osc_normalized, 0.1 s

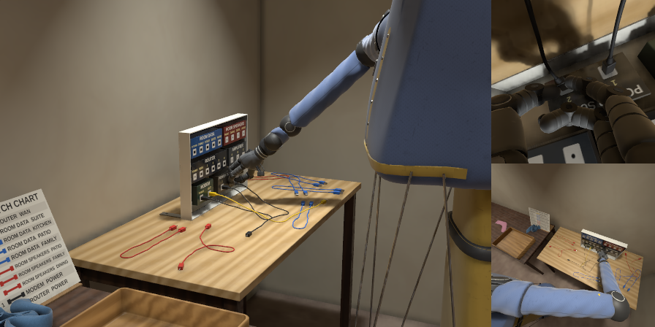R 665 -874 904, 70 -20 -69, 55 77 33, 0, tips 0 -31 164, 15 -4 168, -15 -25 119. Base. Camera 290 1586 1573, 12 -96 -23, -99 -13 0

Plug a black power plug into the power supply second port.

[-0.007, 0.005, -0.001, 0.000, 0.000, 0.000, 1.00, 0.000, 0.000, 0.000, 0.000, 0.000, 0.000, 0.000, 0.000, 0.000, 0.000, 0.000, 0.000]
